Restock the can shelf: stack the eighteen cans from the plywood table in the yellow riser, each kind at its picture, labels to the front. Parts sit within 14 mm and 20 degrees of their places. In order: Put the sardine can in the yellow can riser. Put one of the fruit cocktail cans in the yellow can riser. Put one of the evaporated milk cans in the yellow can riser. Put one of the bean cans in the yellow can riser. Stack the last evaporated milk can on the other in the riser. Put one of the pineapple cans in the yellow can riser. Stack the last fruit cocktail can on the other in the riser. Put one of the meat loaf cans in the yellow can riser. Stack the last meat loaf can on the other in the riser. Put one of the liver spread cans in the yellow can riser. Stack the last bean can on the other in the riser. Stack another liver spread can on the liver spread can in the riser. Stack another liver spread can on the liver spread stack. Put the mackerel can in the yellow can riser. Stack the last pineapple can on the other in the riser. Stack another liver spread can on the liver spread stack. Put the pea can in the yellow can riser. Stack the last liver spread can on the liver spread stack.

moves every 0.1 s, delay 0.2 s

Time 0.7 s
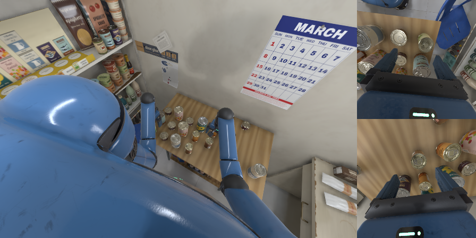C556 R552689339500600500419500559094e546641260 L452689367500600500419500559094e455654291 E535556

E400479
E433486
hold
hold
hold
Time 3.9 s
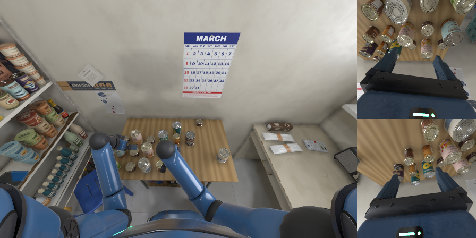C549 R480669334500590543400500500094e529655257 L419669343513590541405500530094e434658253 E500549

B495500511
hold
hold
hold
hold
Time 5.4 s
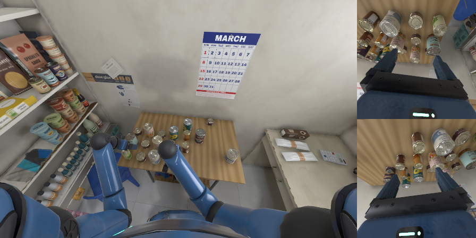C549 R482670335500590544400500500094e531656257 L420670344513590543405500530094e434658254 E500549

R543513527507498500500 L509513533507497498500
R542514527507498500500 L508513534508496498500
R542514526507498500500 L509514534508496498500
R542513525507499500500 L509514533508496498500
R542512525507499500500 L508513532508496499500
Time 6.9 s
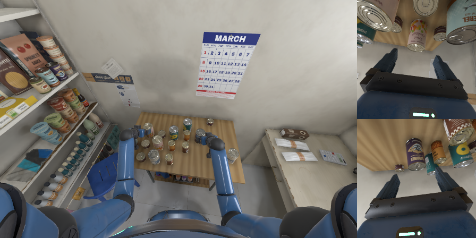C549 R539688369494572569400500491094e546658250 L431687384510572569401500515094e435656265 E500549

hold
hold
R499500499 L499499500
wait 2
L500500499
hold
R499500501501500500500 L500501501
R499504505502500500500 L501504505502500500500
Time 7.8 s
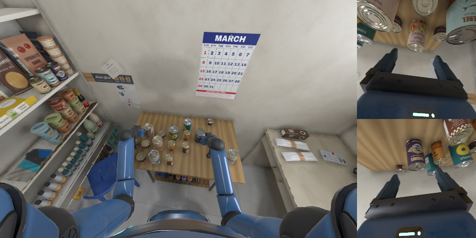C549 R539688369494572569400500491094e546658250 L431687384510572569401500515094e435656265 E500549

R499510511504500500500 L502509511504500499500
R498518520507500501500 L502518520506500499500
R497525528509501501500 L503525528508499499500
R498528531507501501500 L504528530507499499500
R498527529505500500500 L503527528505500500500
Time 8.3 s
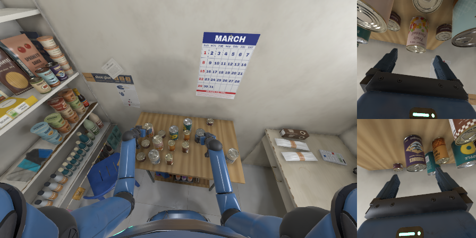C549 R538692374494568573400500491094e546658252 L431691389511568573401500515094e435655268 E500549

R498522523 L503522523503500500500
R498516516 L503517517
R499510510 L502511510
R500507506 L500506505
L500502502
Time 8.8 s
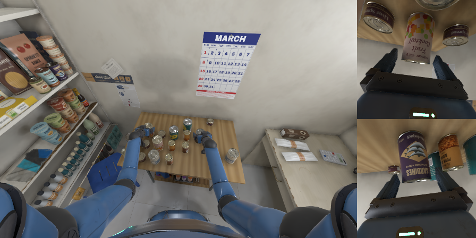C549 R537706388494562579400501492094e545656262 L433705403511562578401500514094e435651279 E500549

L500500501
hold
hold
R500500500500500500470 L500499500500500500470
hold
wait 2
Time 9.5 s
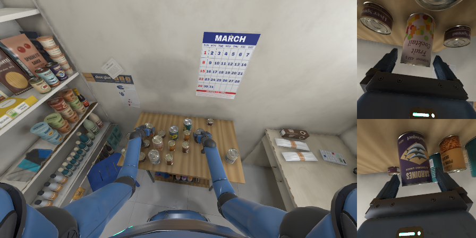C549 R537707389494562579400500492094e545655265 L433706404511562578401500514094e434650281 E500549

hold
hold
R500499500
R500496500 L500495500
R500491500 L500487499
R500482500 L501473499
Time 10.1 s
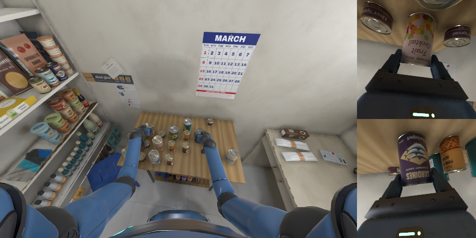C549 R537707389494562579400500492074e545655265 L434706404511562578401500514074e434650281 E500549

R500475499 L504462497502499500500
R500466497501499501500 L511454491502497500500
R500460497501497501500 L517452486502495500500
R499457497501495500500 L522451483503493500500
R498457497501493500500 L524454482504493500500
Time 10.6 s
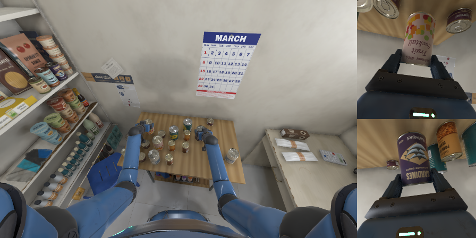C549 R537695389493562578400500491074e545656263 L437689401508562578401500511074e436652276 E500549

R499457497501493500500 L525455482504493500500
R499456497501492500500 L525455482503492499500
R498456497501492500500 L525454482503492499500
R498456497501492500500 L524455482503492500500
R499456497501492500500 L525455481503493501500
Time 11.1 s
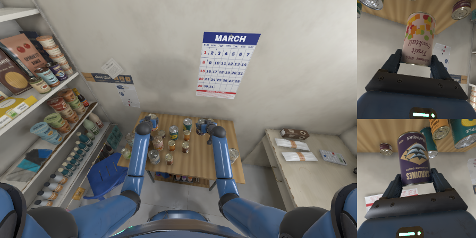C549 R536675388483562577402500479074e546656264 L448668393498559581400500498074e441655268 E500549

R499456496501492500500 L525454481503493500500
R499456496501492500500 L525454481503492500500
R498456497501492500500 L525454482503492501500
R498455497501492500500 L525455482503493501500
R499456496501492500500 L525455481503493500500
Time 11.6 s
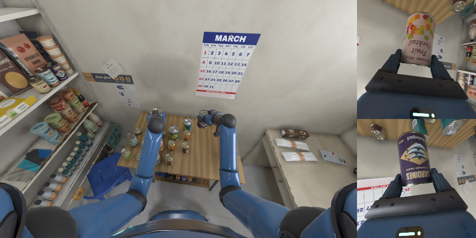C549 R535650386471562573407500463074e548653272 L462641381484555582402500481074e448654270 E500549

R499456496501492500500 L525454481503492500500
R498455496500492500500 L525454481503492501500
R499456496500492500500 L525454481503493501500
R499456496501492501500 L525454481503493501500
R498457496501493501500 L525454480503492501500
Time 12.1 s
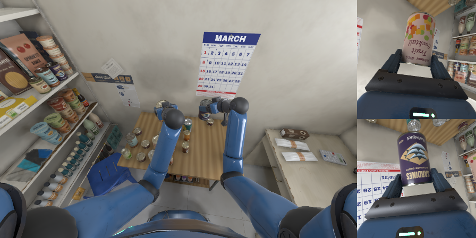C549 R534627384460562567414500449074e551647285 L475618371471552581406500467074e461648278 E500549

R499460496501493500500 L524455480503492501500
R499466496501494500500 L522460483502494501500
R499473496500495500500 L519466486502495501500
R499481497500497500500 L513475489502496501500
R499488498501498500500 L507484492
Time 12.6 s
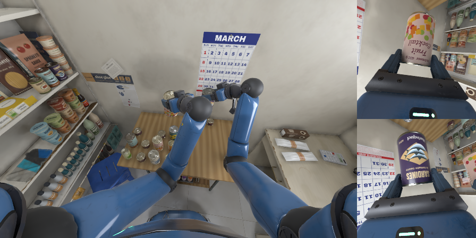C549 R533607383452562562421500439074e555637299 L487596361460549578411500454074e479636285 E500549

R499493498 L503492496501499501500
hold
L500498499
hold
hold
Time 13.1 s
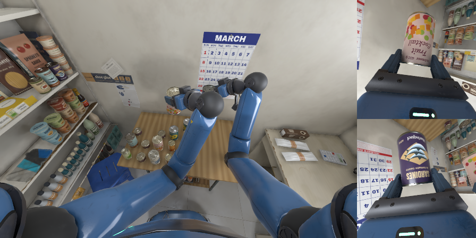C549 R533603382450562561423500436074e556633303 L490590359457547577413500451074e486631286 E500549

L500498498
L500498497
R500497497
hold
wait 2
B500502502
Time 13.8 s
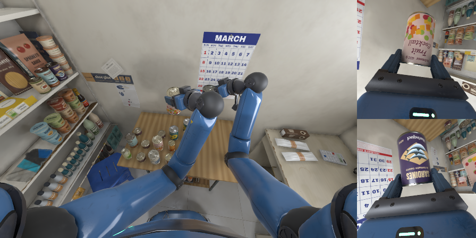C549 R533603382450562561423500437074e556633303 L490590359457547577413500451074e486631286 E500549

B503506509
B507512520
L496498499501500500500 B511519530
R494499502500500500500 B514526540
B516532549
B519537557
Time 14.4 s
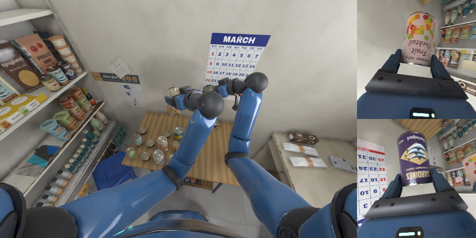C549 R533602382450561561423500437074e551633306 L490590359456547577413499451074e482632288 E500549

B521541562
B522545568
B522548573
B523549576
B524550578
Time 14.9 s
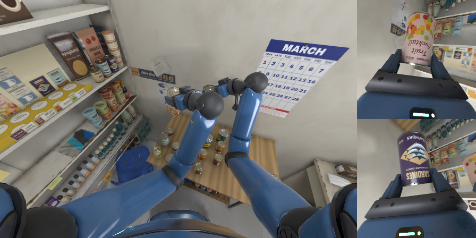C549 R533603382450562561423500436074e551633305 L490590359457547577413500451074e481631287 E500549

B525551578
B525551578
B524549575
B522546571
R500496495 B521542566
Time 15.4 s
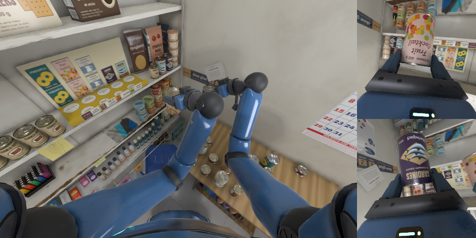C549 R533603382450562561423500437074e556633302 L490590358457547577413500451074e486632285 E500549

B519539561
B517534553
B515528544
B512522535
B509516526
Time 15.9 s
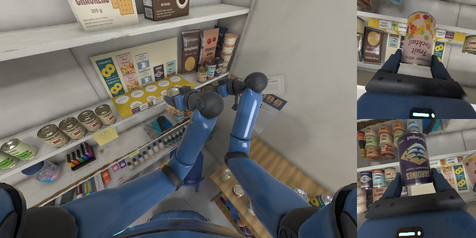C549 R534603382450562561423500437074e557633302 L490590358457547577413500451074e487632285 E500549

B506509516
L504497496
hold
hold
hold
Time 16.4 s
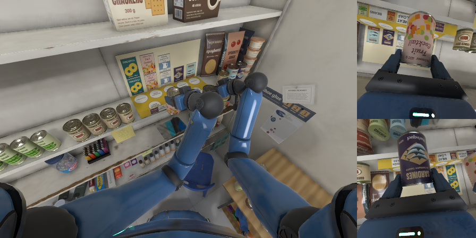C549 R534603382450562561423500437074e557633302 L490590359457547577413500451074e487632285 E500549

hold
hold
R493492503500498500500 L491499504499500499500
R490486506500497500500 L487498510498500498500
R483480515501495500500 L481497521497500498500
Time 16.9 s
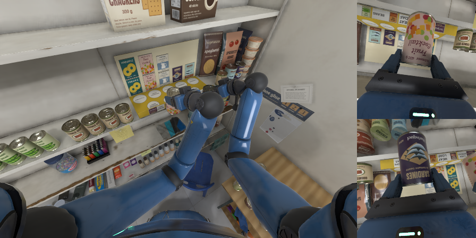C549 R533603382450562561423500437074e556633303 L490590359457547577413500451074e486632286 E500549

R476478525501494500500 L475498532496500498500
R473483535500496500500 L472499539496500498500
R472491541 L471499542497500498500
R471495543 L472498543497500498500
R473496543 L474498542497500498500
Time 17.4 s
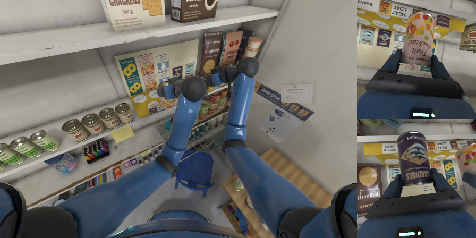C549 R525595392445562557428500431074e551622314 L480590371458553574413500451074e479627298 E500549

R475497542501500501500 L475498541498500498500
R475497541 L476498540498500498500
R476497540501500500500 L477497538498500499500
R477498538 L479498534
R481501531 L484504526
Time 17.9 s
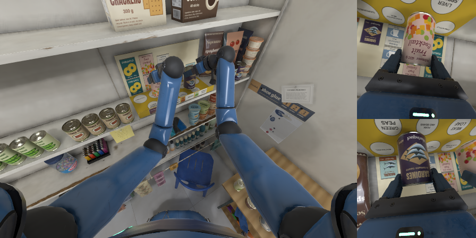C549 R511594416444562556429499430074e544607322 L466591395461560570413500451074e469618311 E500549

R487505522 L489511517
R493512512 L494516508
R497517505 L499520501
R500518500 L501518498
R501514499 L501513498
